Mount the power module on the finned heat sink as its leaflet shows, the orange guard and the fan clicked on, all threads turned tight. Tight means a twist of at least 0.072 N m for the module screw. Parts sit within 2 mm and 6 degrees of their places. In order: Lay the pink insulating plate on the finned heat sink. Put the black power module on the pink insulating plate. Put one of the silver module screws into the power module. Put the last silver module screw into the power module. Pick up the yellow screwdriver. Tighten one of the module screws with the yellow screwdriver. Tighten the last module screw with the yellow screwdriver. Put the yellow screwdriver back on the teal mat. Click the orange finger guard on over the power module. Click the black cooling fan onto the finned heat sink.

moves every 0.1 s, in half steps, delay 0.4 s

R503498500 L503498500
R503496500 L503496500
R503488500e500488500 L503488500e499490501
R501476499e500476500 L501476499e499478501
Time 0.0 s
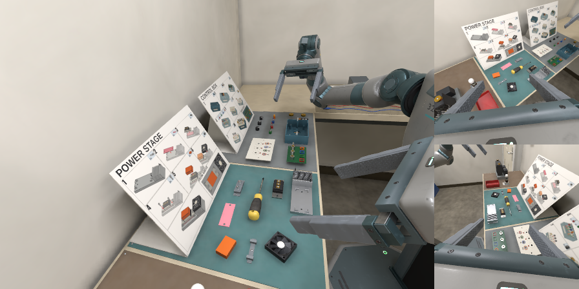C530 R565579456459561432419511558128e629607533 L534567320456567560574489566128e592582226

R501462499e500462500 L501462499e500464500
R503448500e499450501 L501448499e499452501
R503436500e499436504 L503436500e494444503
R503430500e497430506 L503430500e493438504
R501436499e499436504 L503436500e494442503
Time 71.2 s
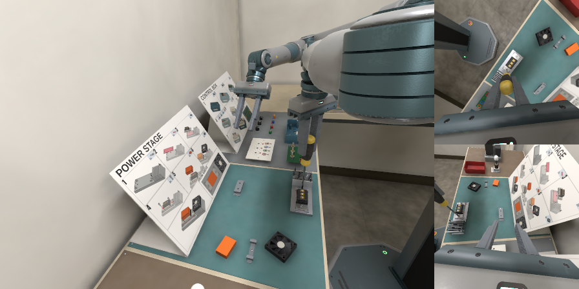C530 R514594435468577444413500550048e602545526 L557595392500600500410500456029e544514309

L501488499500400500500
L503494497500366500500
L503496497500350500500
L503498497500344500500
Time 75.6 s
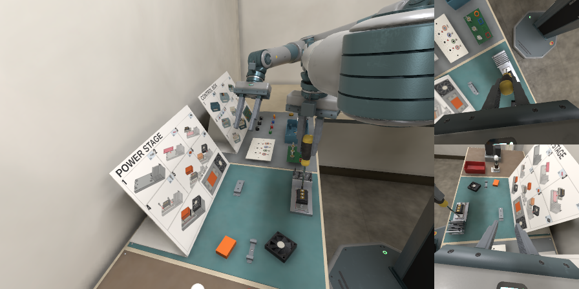C530 R514594435468577444413500550048e602545526 L557595392500600500572500431029e544515309

L503502497500660500500e500492500
L503502497500662500500
L503502497500658500500
L503502497500624500500
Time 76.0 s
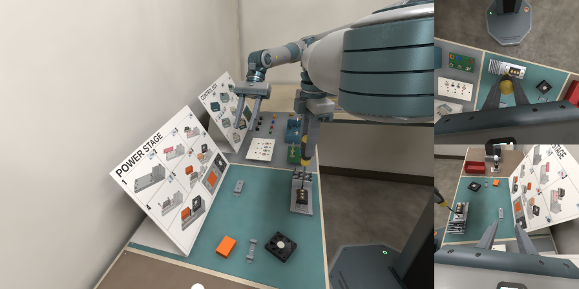C530 R514594435468577444413500550048e602545526 L557595392500600500496500400029e544514309

L503502497500578500500
hold
hold
hold
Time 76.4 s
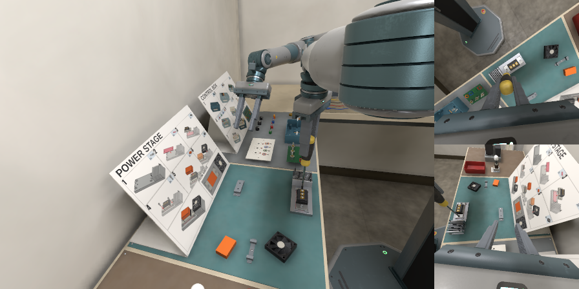C530 R514594435468577444413500550048e602545526 L557595392500600500423500436029e544513309

hold
L504496499499494501500
L504490499499480501500
L503488497500442500500
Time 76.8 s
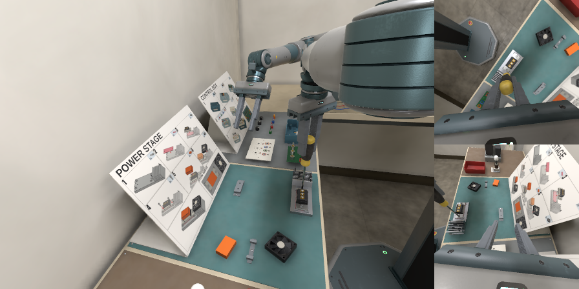C530 R514594435468577444413500550048e602545526 L557595392500600501410500456029e544513309

L501490499500400500500
L501494499500368500500e500498503
L503496497500350500500
L503498497500344500500
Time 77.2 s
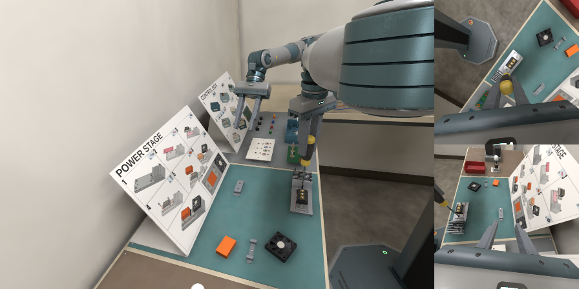C530 R514594435468577444413500550048e602546526 L557595392500600500411500454029e544512309

L503498497500342500500
L503498497500342500500
L503498497500342500500
L503498497500342500500e500504500
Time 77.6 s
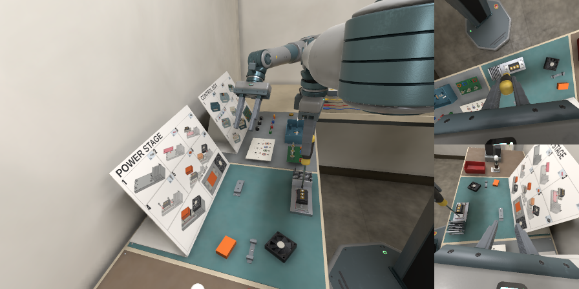C530 R514594435468577444413500550048e602545526 L557594391500600500460500408029e544512309

L501498499501340501500
L501498499501340501500
L501498499501340501500
L503498497500342500500
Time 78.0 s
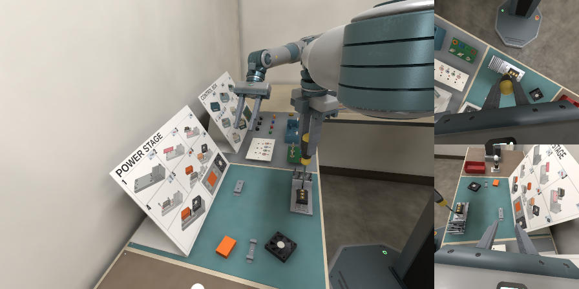C530 R514594435468577444413500550048e602545526 L557594391500600499542499409029e544513309

L503498497500342500500e500504500
L503498497500342500500
L504496499500340500500
L504496499501340501500
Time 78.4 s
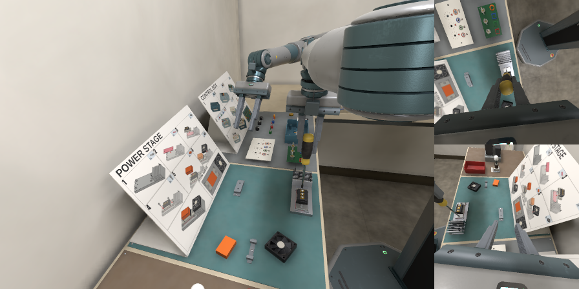C530 R514594435468577444413500550048e602545526 L557594391500600500592500461029e544513309

L503498500501340501500
L501498499499342501500
L501498499500342500500e500506503
L503498497500342500500
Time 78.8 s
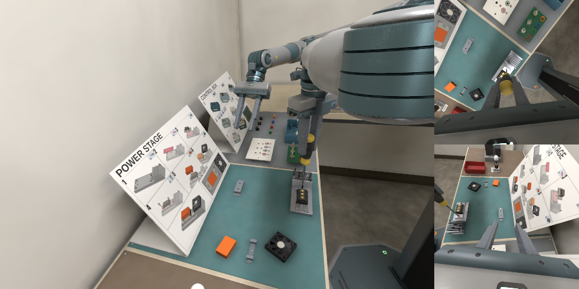C530 R514594435468577444413500550048e602545526 L557594391500600500591500542029e544514309

L503498497500342500500
L503500497500346500500
L503504497500382500500
L501508499500434500500
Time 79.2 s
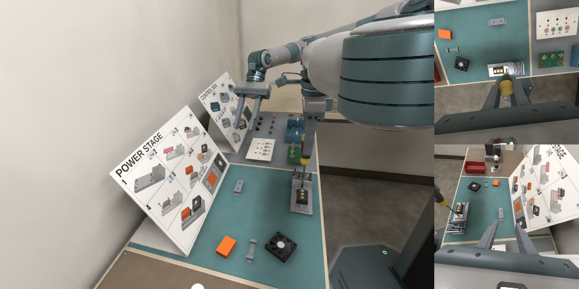C530 R514594435468577444413500550048e602545526 L557594392500600500519500598029e544516308

L501508499500510500500
L501506499500578500500e500498506
L503504497500626500500
L503502497500650500500
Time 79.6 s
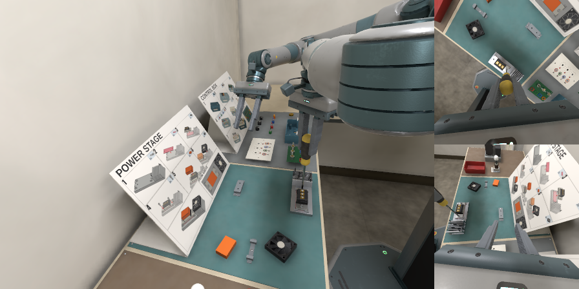C530 R514594435468577444413500550048e602545526 L557595391500600500447500585029e544517308

L503502497500658500500
L503502497500660500500
L503502497500660500500e499492501
L503502497500660500500
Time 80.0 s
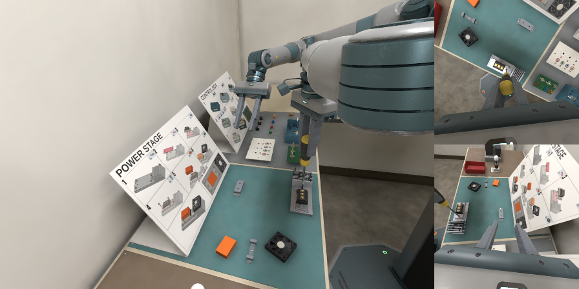C530 R514594435468577444413500550048e602545526 L557595392500600500480500598029e544517308

L503502497500662500500
L503502497500662500500
L501502499500662500500
L501502499500662500500e500492506
